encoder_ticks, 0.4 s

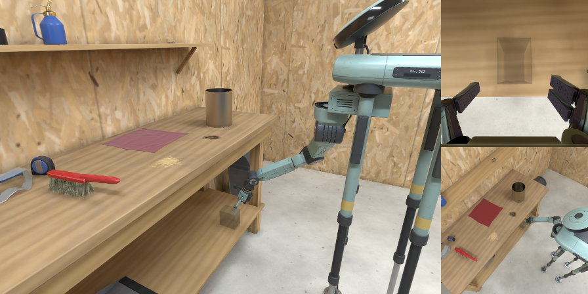R joints 76 54 -115 83 -139 45 32, 722 -165 384, 38 0 -92, -1 -100 0, 120. Torso joints 586. Camera 63 1182 1345, 47 -81 -35, -87 -50 -1
2913,2662,734,2993,461,2564,2410,120,586

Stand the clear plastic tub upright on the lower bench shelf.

3063,2679,640,3141,397,2586,2441,120,586
